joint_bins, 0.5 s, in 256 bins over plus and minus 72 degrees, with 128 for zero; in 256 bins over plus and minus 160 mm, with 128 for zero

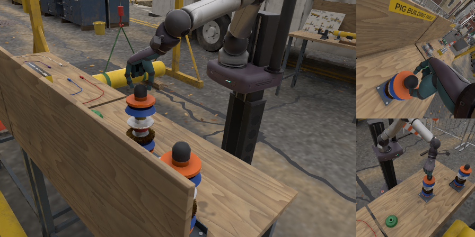R joints -53 46 -47 72 -4 58 73, 638 169 303, 1 0 -100, 64 -77 0, 28, tips 10 16 124, 18 73 125, 7 45 63, -10 43 56, -22 42 51. Torso joints 804. Base. Camera 1011 939 653, -50 -72 -48, -84 54 6

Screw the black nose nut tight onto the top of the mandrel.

116 109 121 136 119 138 126 126 131 123 129 127 136 128 127 128 134 128 127 133 128 127 132 128 128 128 128
